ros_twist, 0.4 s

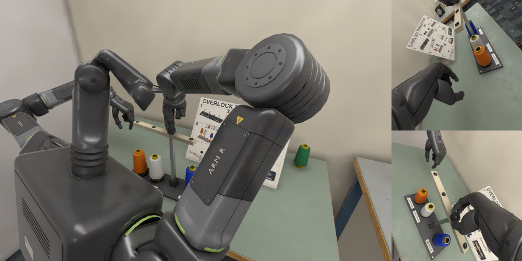R 398 100 1003, 0 0 -100, 67 75 0, 18, tips 10 29 124, 25 61 125, 7 65 125, -10 43 56, -22 41 51. L 404 401 908, 0 0 -100, -50 87 0, 17, tips 15 -25 124, 15 -70 126, 6 -43 74, -9 -40 66, -21 -39 59. Base. Camera -30 -364 1333, 68 56 -47, 64 -77 1

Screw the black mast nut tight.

right_twist: {linear: {x: -0.002, y: -0.001, z: -0.002}, angular: {x: -0.01, y: 0.01, z: 0.27}}
right_gripper: {position: 0.004}
right_thumb: {thumb_x: 0.000, thumb_y: 0.000, thumb_z: 0.000}
right_index: {index_x: 0.000, index_y: 0.000, index_z: 0.000}
right_middle: {middle_x: 0.000, middle_y: 0.000, middle_z: 0.000}
right_ring: {ring_x: 0.000, ring_y: 0.000, ring_z: 0.000}
right_little: {little_x: 0.000, little_y: 0.000, little_z: 0.000}
left_twist: {linear: {x: -0.001, y: 0.001, z: 0.000}, angular: {x: 0.00, y: 0.00, z: 0.00}}
left_gripper: {position: 0.016}
left_thumb: {thumb_x: 0.000, thumb_y: 0.000, thumb_z: 0.000}
left_index: {index_x: 0.000, index_y: 0.000, index_z: 0.000}
left_middle: {middle_x: 0.000, middle_y: 0.000, middle_z: 0.000}
left_ring: {ring_x: 0.000, ring_y: 0.000, ring_z: 0.000}
left_little: {little_x: 0.000, little_y: 0.000, little_z: 0.000}
cmd_vel: {linear: {x: 0.000, y: 0.000}, angular: {z: 0.000}}
